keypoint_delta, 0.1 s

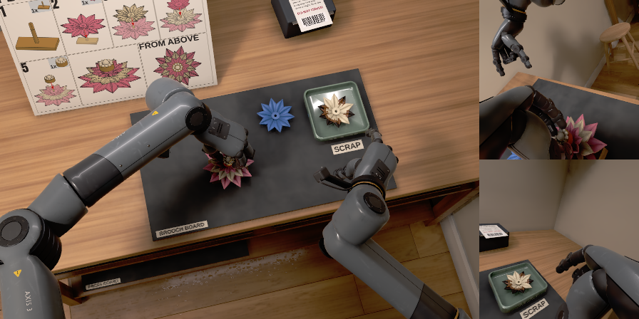R 247 1138 413, -16 90 41, 70 -19 69, 58, tips 16 -4 124, 28 97 125, 6 44 75, -13 40 66. L -10 1197 426, 4 100 -1, -97 4 25, 19, tips 17 -30 123, 25 -65 124, 6 -65 124, -13 -40 66. Camera 1280, 1 94 33, 100 -1 0

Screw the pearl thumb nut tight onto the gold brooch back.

R499500500504499503498500497t500500500i500499500m500500500r500500500 L500500500509500498492501502t501492498i500505499m500504499r500500498
